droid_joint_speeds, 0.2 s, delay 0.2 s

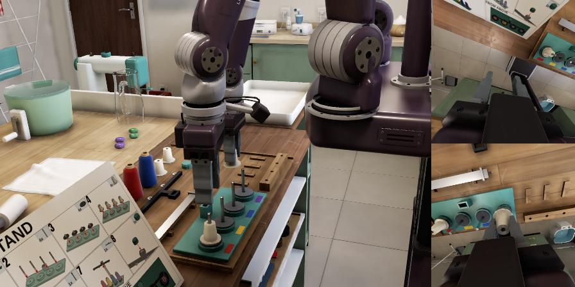R joints -28 28 47 89 1 16 26, 361 -25 145, -1 0 -100, 1 -100 0, 29. L joints 51 0 42 111 1 27 -41, 245 412 281, 1 0 -100, 18 -98 0, 46. Torso joints 912. Base. Camera -40 1059 650, 35 -86 -38, -93 -36 -4

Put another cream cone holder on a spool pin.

[-0.06, -0.09, 0.09, 0.13, 0.01, -0.12, 0.05, 1.00, 0.00, 0.00, 0.00, 0.00, 0.00, 0.00, 0.00, 0.51, 0.000, 0.000, 0.000, 0.00]
